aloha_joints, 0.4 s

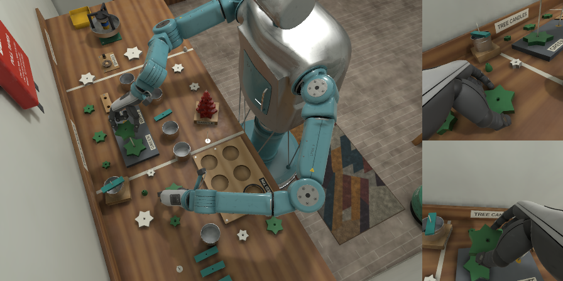R joints 84 11 -65 85 30 -88 100, 656 -7 158, 23 39 -89, 86 -51 0, 34, tips 15 13 124, 15 78 125, 7 45 63. L joints 69 53 -67 86 90 -43 13, 589 224 15, -14 -43 -89, -95 30 1, 41, tips 15 -8 124, 15 -85 125, 6 -43 74. Torso joints 223. Base. Camera 620 596 1017, -21 -44 -87, -90 43 0
[1.201, 0.928, -1.176, 1.504, 1.573, -0.753, 0.225, 0.43, 0.015, -0.008, 0.124, 0.015, -0.085, 0.125, 0.006, -0.043, 0.074, 1.475, 0.197, -1.132, 1.483, 0.526, -1.540, 1.746, 0.35, 0.015, 0.013, 0.124, 0.015, 0.078, 0.125, 0.007, 0.045, 0.063, 0.223, 0.000, 0.000, 0.000]

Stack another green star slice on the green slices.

[1.201, 0.929, -1.176, 1.504, 1.573, -0.753, 0.225, 0.43, 0.015, -0.008, 0.124, 0.015, -0.084, 0.125, 0.006, -0.043, 0.075, 1.380, 0.217, -1.208, 1.467, 0.452, -1.428, 1.805, 0.19, 0.015, 0.025, 0.123, 0.016, 0.067, 0.125, 0.007, 0.045, 0.063, 0.223, 0.000, 0.000, 0.000]
